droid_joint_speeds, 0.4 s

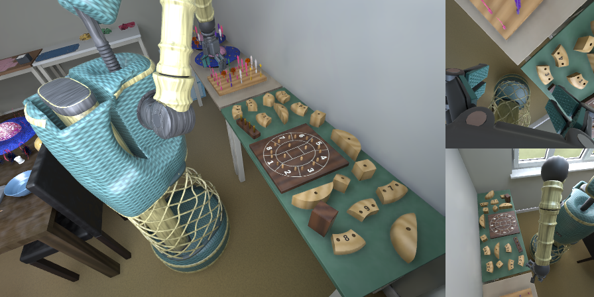R joints 154 -1 34 116 -20 -43 46, 582 52 261, 0 0 -100, 0 -100 0, 112. Torso joints 579. Base. Camera -241 -798 803, 47 53 -71, 63 -76 -15

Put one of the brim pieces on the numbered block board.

[0.00, 0.00, 0.00, 0.00, 0.00, 0.00, 0.00, 0.00, 0.000, 0.000, 0.000, -0.575]
